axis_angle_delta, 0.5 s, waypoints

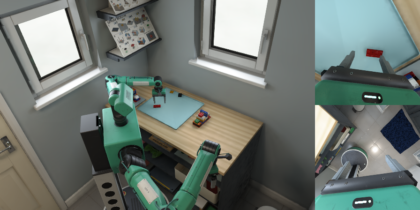R 447 -365 272, 0 0 -100, 0 -100 0, 110. L 375 591 64, 0 0 -100, -96 27 0, 77. Base. Camera 123 -1094 1374, 11 78 -62, 98 -20 -8

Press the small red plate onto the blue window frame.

right position: 0.0 0.0 0.0
left position: -2.6 2.6 -0.8; rotation: 0.12 0.07 0.99 2.5
base: 0.0 0.0 0.0
